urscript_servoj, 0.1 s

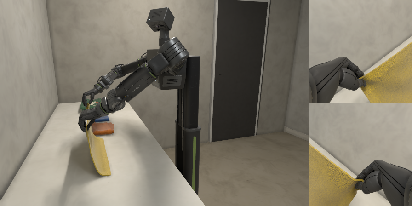R joints 67 47 -87 119 19 -58 84, 533 -76 1047, 25 25 -94, 95 13 29, 0, tips 12 34 104, 19 43 106, 3 41 106, -11 38 102, -23 40 92. L joints -51 112 17 107 136 6 -21, 533 330 1047, 24 -30 -92, -95 15 -29, 0, tips 11 -32 105, 18 -43 106, 4 -42 106, -10 -38 102, -23 -40 92. Torso joints 843. Base. Camera 490 1269 1372, -27 -93 -24, -96 28 -2
servoj([1.1668, 0.8137, -1.5107, 2.0753, 0.3293, -1.0053, 1.4709]) # right
rq_move(255) # right
set_thumb([0.012, 0.034, 0.104]) # right
set_index([0.019, 0.043, 0.106]) # right
set_middle([0.003, 0.041, 0.106]) # right
set_ring([-0.011, 0.038, 0.102]) # right
set_little([-0.023, 0.040, 0.092]) # right
servoj([-0.8879, 1.9584, 0.2895, 1.8621, 2.3797, 0.0976, -0.3752]) # left
rq_move(255) # left
set_thumb([0.011, -0.032, 0.105]) # left
set_index([0.018, -0.043, 0.106]) # left
set_middle([0.004, -0.042, 0.106]) # left
set_ring([-0.010, -0.038, 0.102]) # left
set_little([-0.023, -0.040, 0.092]) # left
set_torso([0.843])
set_base([0.000, 0.000, 0.0000])

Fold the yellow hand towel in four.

set_thumb([0.020, 0.073, 0.078]) # right
set_index([0.015, 0.019, 0.092]) # right
set_middle([0.005, 0.027, 0.097]) # right
set_ring([-0.011, 0.039, 0.103]) # right
set_little([-0.023, 0.040, 0.091]) # right
set_thumb([0.019, -0.074, 0.078]) # left
set_index([0.015, -0.020, 0.093]) # left
set_middle([0.004, -0.028, 0.098]) # left
set_ring([-0.010, -0.039, 0.102]) # left
